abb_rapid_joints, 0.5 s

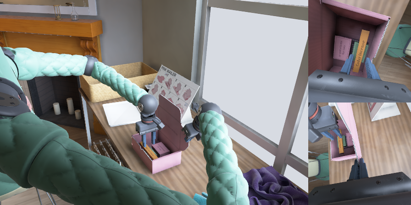R joints 62 49 -72 109 91 -66 -37, 730 -118 173, 0 54 -84, 100 -1 0, 2. L joints 71 36 -92 116 69 -85 -10, 626 47 85, 0 0 -100, -100 2 0, 36. Torso joints 720. Base. Camera 157 -824 796, 44 78 -45, 87 -50 0
T_ROB_R: MoveAbsJ [62.4,48.9,-71.6,108.8,90.5,-65.5,-36.5], vmax, fine, tool0;
T_ROB_R: g_MoveTo 2.3;
T_ROB_L: MoveAbsJ [70.6,36.3,-91.9,116.1,69.2,-84.7,-10.3], vmax, fine, tool0;
T_ROB_L: g_MoveTo 36.2;
Set_torso [719.6];
Set_base [0.0,0.0,0.0];

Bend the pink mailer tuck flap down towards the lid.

T_ROB_R: MoveAbsJ [62.3,48.9,-71.6,108.8,90.5,-65.4,-36.5], vmax, fine, tool0;
T_ROB_R: g_MoveTo 0.0;
T_ROB_L: MoveAbsJ [76.4,44.4,-82.5,122.4,82.6,-84.2,-14.2], vmax, fine, tool0;
T_ROB_L: g_MoveTo 39.2;
